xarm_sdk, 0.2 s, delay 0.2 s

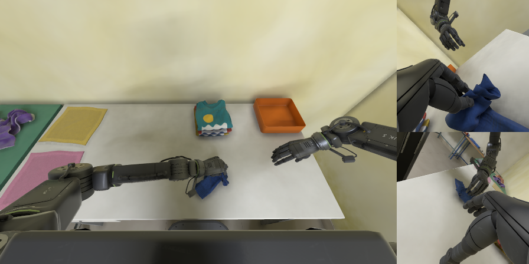R 364 -343 892, -3 17 -98, -17 97 17, 81, tips 13 -11 103, 18 89 104, 3 90 105, -10 90 102, -24 88 86. L 340 -101 836, 11 -46 -88, -21 85 -48, 3, tips 13 -29 105, 18 -45 106, 2 -43 107, -11 -38 102, -23 -39 92. Base. Head 0 54. Camera 126 -2 1423, 58 0 -81, 0 -100 0
right.set_servo_cartesian([364.4, -343.3, 892.2, 170.0, -0.1, -170.2])
right.set_gripper_position(850)
right.move_thumb(12.5, -10.7, 103.1)
right.move_index(17.9, 88.9, 104.1)
right.move_middle(3.4, 89.8, 105.2)
right.move_ring(-10.3, 89.7, 102.0)
right.move_little(-24.0, 87.8, 85.6)
left.set_servo_cartesian([340.3, -101.3, 836.5, -151.5, -0.1, -165.9])
left.set_gripper_position(28)
left.move_thumb(12.9, -28.6, 105.2)
left.move_index(17.7, -44.6, 106.1)
left.move_middle(2.3, -43.0, 106.9)
left.move_ring(-11.1, -38.5, 102.0)
left.move_little(-22.9, -39.4, 91.6)
base.move(0.0, 0.0, 0.0)
head.move(-0.1, 54.3)

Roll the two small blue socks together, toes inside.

right.set_servo_cartesian([364.2, -343.2, 892.3, 170.0, -0.1, -170.2])
right.move_thumb(12.6, -10.1, 103.0)
right.move_index(17.8, 88.7, 104.1)
right.move_middle(3.5, 89.1, 104.9)
right.move_ring(-10.4, 89.9, 101.9)
right.move_little(-23.7, 87.4, 86.3)
left.set_servo_cartesian([335.4, -87.1, 836.2, -143.4, -0.1, -164.7])
left.set_gripper_position(0)
left.move_thumb(15.2, -50.2, 96.5)
left.move_index(16.1, -31.7, 101.3)
left.move_middle(3.7, -35.6, 102.8)
left.move_ring(-11.0, -38.9, 101.7)
left.move_little(-22.7, -40.2, 91.6)
base.move(-0.1, 0.2, 0.0)
